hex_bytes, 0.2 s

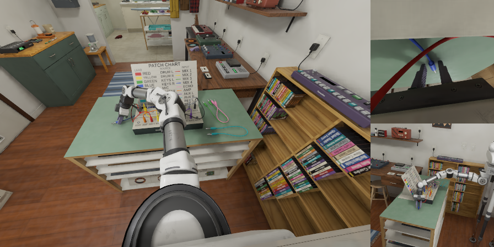R -423 581 542, -52 83 -21, 37 -1 -93, 29. Base. Camera 1356, 0 75 66, 100 0 0

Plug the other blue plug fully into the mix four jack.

800800800800800800FA0800800800
